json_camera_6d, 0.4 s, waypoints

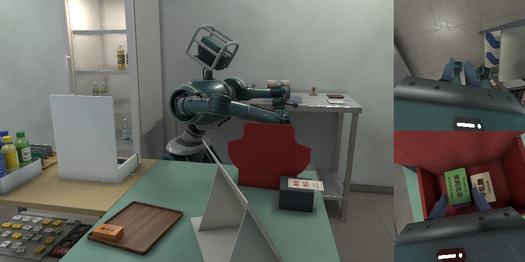R 321 153 1355, -19 92 -33, -94 -9 32, 57. L 444 1 1773, 13 98 17, -59 21 -78, 25. Base. Camera 559, -1 -96 -26
{"right": {"position": [0.321, 0.153, 1.355], "rotation": [-0.265, -0.371, -0.890, -0.945, -0.086, 0.317], "gripper": 0.057}, "left": {"position": [0.444, 0.001, 1.773], "rotation": [0.793, -0.002, -0.609, -0.594, 0.214, -0.775], "gripper": 0.025}, "base": [0.000, 0.000, 0.000]}

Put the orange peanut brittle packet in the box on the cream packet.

{"right": {"position": [0.347, 0.039, 1.299], "rotation": [-0.318, -0.402, -0.859, -0.940, 0.015, 0.341], "gripper": 0.058}, "left": {"position": [0.444, 0.001, 1.773], "rotation": [0.794, -0.002, -0.609, -0.594, 0.214, -0.775], "gripper": 0.025}, "base": [0.000, 0.000, 0.000]}
